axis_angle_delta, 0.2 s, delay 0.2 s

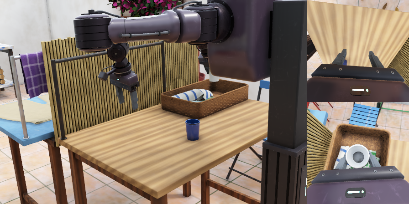R 569 -476 166, 14 -52 -84, -97 -26 0, 58. L 402 245 203, 8 -18 -98, 100 0 8, 70. Camera -588 998 583, 72 -63 -29, -67 -74 -5

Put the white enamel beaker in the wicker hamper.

right position: 2.8 -6.4 -1.0; rotation: 0.01 -0.06 1.00 6.3; gripper: 5.2
left position: 0.0 0.0 0.0; rotation: -0.97 -0.26 0.01 0.1
